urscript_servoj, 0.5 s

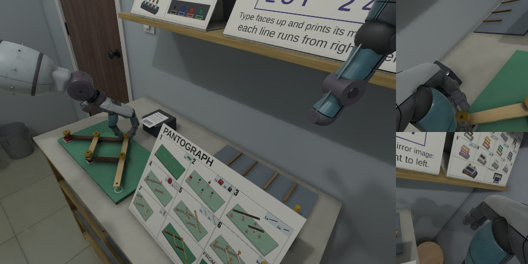R joints 148 38 -81 117 -92 115 -78, 590 -99 522, 0 -1 -100, 87 -50 0, 119, tips 21 -14 152, 30 130 154, 6 130 155. L joints 81 106 -78 114 87 -28 4, 512 618 67, 0 0 -100, -99 13 0, 16, tips 22 -40 153, 33 -77 154, 8 -76 154. Torso joints 436. Base. Camera 334 -136 609, 48 66 -58, 83 -56 6
servoj([2.5860, 0.6657, -1.4097, 2.0381, -1.6038, 2.0123, -1.3609]) # right
rq_move(0) # right
set_thumb([0.021, -0.014, 0.152]) # right
set_index([0.030, 0.130, 0.154]) # right
set_middle([0.006, 0.130, 0.155]) # right
servoj([1.4065, 1.8418, -1.3624, 1.9820, 1.5116, -0.4840, 0.0646]) # left
rq_move(220) # left
set_thumb([0.022, -0.040, 0.153]) # left
set_index([0.033, -0.077, 0.154]) # left
set_middle([0.008, -0.076, 0.154]) # left
set_torso([0.436])
set_base([0.000, 0.000, 0.0000])

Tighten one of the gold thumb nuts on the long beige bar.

servoj([1.5149, 1.7778, -1.4148, 1.8208, 2.1101, -0.6966, -0.8871]) # left
rq_move(252) # left
set_thumb([0.023, -0.052, 0.149]) # left
set_index([0.032, -0.072, 0.152]) # left
set_middle([0.009, -0.071, 0.152]) # left
set_base([0.000, 0.000, 0.0001])
